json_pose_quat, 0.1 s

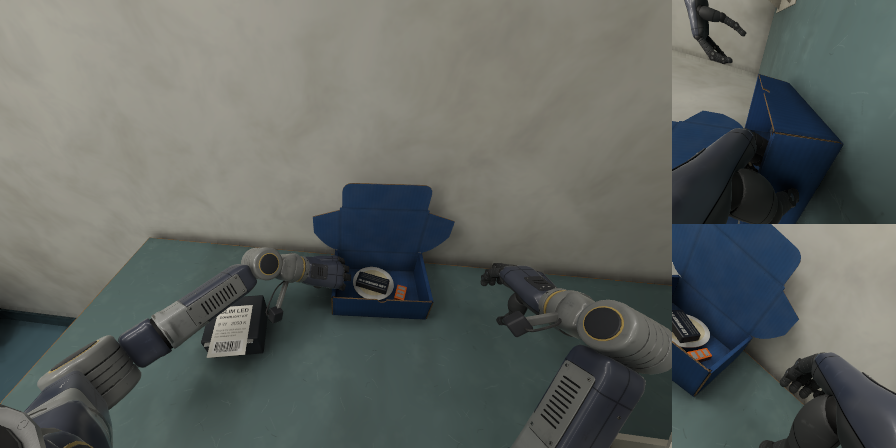R 478 -281 151, 25 4 -97, 95 15 26, 65, tips 15 7 125, 21 86 125, 4 87 125, -12 87 122, -27 89 109. L 568 60 41, 54 -15 -83, 6 99 -13, 3, tips 17 -36 124, 26 -54 125, 5 -55 125, -12 -55 122, -27 -56 109. Base. Camera 120 9 646, 75 8 -66, 11 -99 0
{"right": {"position": [0.478, -0.281, 0.151], "rotation": [0.085, 0.643, 0.755, 0.098], "gripper": 0.065, "thumb": [0.015, 0.007, 0.125], "index": [0.021, 0.086, 0.125], "middle": [0.004, 0.087, 0.125], "ring": [-0.012, 0.087, 0.122], "little": [-0.027, 0.089, 0.109]}, "left": {"position": [0.568, 0.060, 0.041], "rotation": [0.285, 0.012, 0.956, -0.074], "gripper": 0.003, "thumb": [0.017, -0.036, 0.124], "index": [0.026, -0.054, 0.125], "middle": [0.005, -0.055, 0.125], "ring": [-0.012, -0.055, 0.122], "little": [-0.027, -0.056, 0.109]}, "base": [0.000, 0.000, 0.000]}

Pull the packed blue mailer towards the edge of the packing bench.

{"right": {"position": [0.477, -0.281, 0.152], "rotation": [0.086, 0.643, 0.755, 0.099], "ring": [-0.012, 0.087, 0.121], "little": [-0.027, 0.090, 0.109]}, "left": {"position": [0.566, 0.060, 0.037], "rotation": [0.282, 0.013, 0.956, -0.074], "gripper": 0.000, "thumb": [0.020, -0.070, 0.108], "index": [0.020, -0.038, 0.116], "middle": [0.005, -0.047, 0.121], "ring": [-0.012, -0.050, 0.120], "little": [-0.027, -0.053, 0.109]}, "base": [-0.023, 0.002, 0.000]}
